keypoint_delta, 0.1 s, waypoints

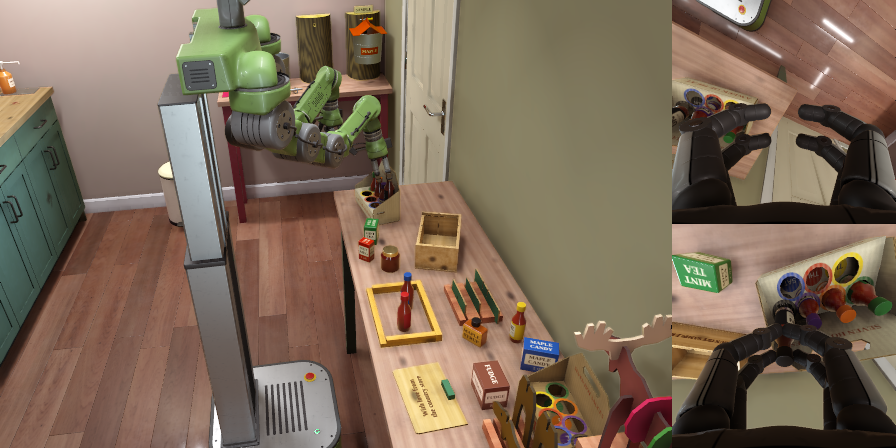R 128 888 1760, 22 98 0, -3 0 100, 0, tips 18 -8 144, 18 6 143, -18 17 147, -18 -16 147. L -51 848 1942, 0 100 0, -54 0 84, 26, tips 19 21 131, 18 -21 130, -18 -22 130, -18 22 131. Base. Camera 1879, -2 52 85, 100 4 0

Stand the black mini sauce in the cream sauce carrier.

R498502500501500501502499501t500501500i500499499m500488496r500512496 L500500500497500503502500496t500501501i500500500m500500500r500500500 B500500500
